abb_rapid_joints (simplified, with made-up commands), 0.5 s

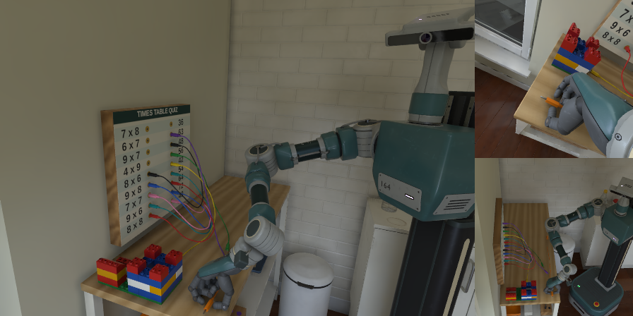R joints 73 22 -101 95 -148 80 -55, 579 12 -4, 14 20 -97, 83 -56 0, 11, tips 17 28 106, 18 65 108, 6 43 74, -9 40 66, -21 40 59. Torso joints 592. Base. Camera 667 543 511, -24 -93 -26, -97 24 5
MoveAbsJ [73.2,21.8,-101.4,94.9,-147.9,80.0,-54.8], v10, fine, tool0;
g_MoveTo 10.9;
Set_thumb [16.8,28.5,106.0];
Set_index [17.6,65.3,107.9];
Set_middle [6.5,43.4,73.9];
Set_ring [-9.5,39.9,65.9];
Set_little [-20.9,39.5,59.3];
Set_torso [591.5];
Set_base [0.0,0.0,0.0];

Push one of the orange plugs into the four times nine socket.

MoveAbsJ [73.1,21.8,-101.5,94.7,-147.9,79.9,-54.8], v10, fine, tool0;
g_MoveTo 1.4;
Set_thumb [17.8,33.5,106.0];
Set_index [18.4,55.7,107.8];
Set_middle [6.5,43.6,73.6];
Set_ring [-9.6,40.4,66.1];
Set_little [-20.7,39.6,59.4];
